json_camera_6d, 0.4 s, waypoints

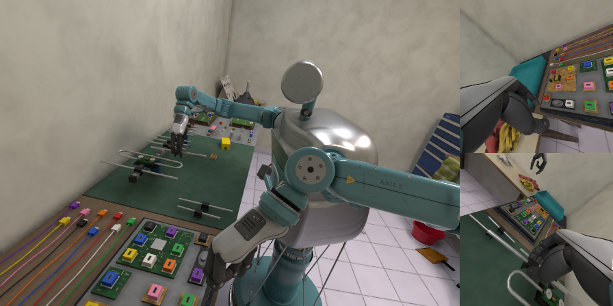R -198 -11 917, -13 89 43, -18 41 -90, 12, tips 14 33 124, 24 60 125, 6 61 125. L -2 209 398, -14 89 44, 82 -15 56, 21, tips 15 -22 124, 15 -72 125, 7 -43 74. Base. Camera 1376, 14 -89 -44
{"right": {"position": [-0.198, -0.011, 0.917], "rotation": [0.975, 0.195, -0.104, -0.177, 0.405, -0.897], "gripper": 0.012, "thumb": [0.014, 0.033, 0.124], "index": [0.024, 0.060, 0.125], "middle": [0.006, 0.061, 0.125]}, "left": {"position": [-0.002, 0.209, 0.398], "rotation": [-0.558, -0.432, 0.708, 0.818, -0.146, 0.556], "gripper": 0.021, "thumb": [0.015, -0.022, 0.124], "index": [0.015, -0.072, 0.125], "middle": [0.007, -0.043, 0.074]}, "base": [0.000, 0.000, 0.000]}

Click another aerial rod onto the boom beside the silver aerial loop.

{"right": {"position": [-0.286, -0.038, 1.002], "rotation": [0.972, 0.204, -0.118, -0.194, 0.409, -0.892], "gripper": 0.001, "thumb": [0.017, 0.055, 0.116], "index": [0.022, 0.047, 0.121], "middle": [0.006, 0.051, 0.121]}, "left": {"position": [-0.003, 0.210, 0.398], "rotation": [-0.559, -0.431, 0.708, 0.818, -0.147, 0.556], "gripper": 0.021, "thumb": [0.015, -0.022, 0.124], "index": [0.015, -0.072, 0.126], "middle": [0.007, -0.043, 0.074]}, "base": [0.000, 0.000, 0.000]}
